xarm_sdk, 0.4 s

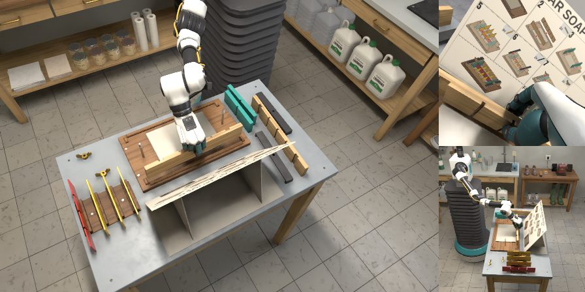R 581 -545 95, 1 0 -100, 100 0 1, 9, tips 14 33 124, 24 57 126, 6 58 125, -10 42 56, -22 41 51. Base. Camera 1111 -791 970, -47 30 -83, 49 87 4
arm.set_servo_cartesian([581.2, -545.4, 95.1, 179.4, 0.0, 90.2])
arm.set_gripper_position(82)
arm.move_thumb(14.2, 33.1, 124.0)
arm.move_index(23.6, 56.9, 126.1)
arm.move_middle(5.8, 57.9, 124.9)
arm.move_ring(-10.4, 41.9, 56.1)
arm.move_little(-21.8, 41.0, 50.9)
base.move(0.0, 0.0, 0.0)

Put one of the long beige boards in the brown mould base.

arm.set_servo_cartesian([580.6, -546.6, 73.6, 177.9, -0.7, 88.0])
arm.set_gripper_position(0)
arm.move_thumb(16.9, 53.3, 116.6)
arm.move_index(21.6, 45.6, 121.9)
arm.move_middle(5.5, 50.9, 121.6)
arm.move_ring(-10.2, 41.7, 56.2)
arm.move_little(-21.2, 40.6, 51.3)
base.move(0.0, 0.1, 0.0)
